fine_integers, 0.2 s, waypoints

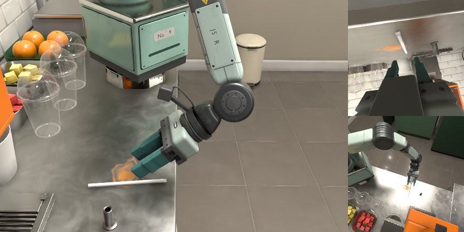R 308 390 62, 64 -50 -59, 62 78 1, 43. Camera 636 826 534, -58 -60 -56, -72 70 0
30763,38962,6174,7384,20998,-3629,4319

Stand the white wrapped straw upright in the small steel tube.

30864,38873,6033,7354,20974,-3754,4319
